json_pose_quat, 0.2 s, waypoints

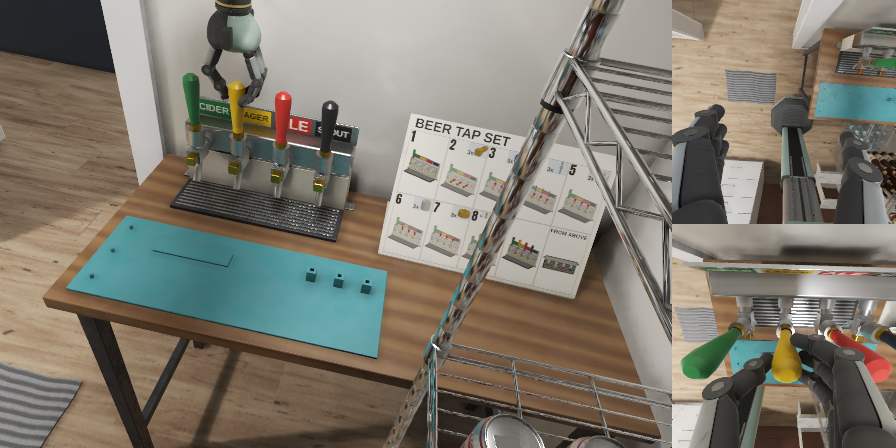R 648 -272 277, -1 0 -100, 10 -99 0, 25, tips 0 -20 144, 23 16 145, 0 23 147, -23 17 146. L 537 145 543, 0 0 -100, 0 -100 0, 126, tips 0 76 145, 23 -74 147, 0 -74 147, -23 -74 147. Base. Camera -111 -552 671, 75 5 -66, 17 -98 12
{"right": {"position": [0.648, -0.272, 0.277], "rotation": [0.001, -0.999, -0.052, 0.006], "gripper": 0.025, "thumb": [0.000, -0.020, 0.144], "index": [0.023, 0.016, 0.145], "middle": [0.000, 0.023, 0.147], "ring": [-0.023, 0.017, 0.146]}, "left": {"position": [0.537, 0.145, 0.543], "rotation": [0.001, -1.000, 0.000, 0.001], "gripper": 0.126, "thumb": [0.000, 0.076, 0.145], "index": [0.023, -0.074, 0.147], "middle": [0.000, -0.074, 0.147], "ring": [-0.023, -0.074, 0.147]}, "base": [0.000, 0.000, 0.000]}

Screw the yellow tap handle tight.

{"right": {"position": [0.650, -0.272, 0.277], "rotation": [0.003, -0.986, 0.168, 0.007], "gripper": 0.010, "thumb": [0.000, -0.004, 0.138], "index": [0.023, 0.012, 0.144], "middle": [0.000, 0.009, 0.143], "ring": [-0.023, 0.013, 0.144]}}
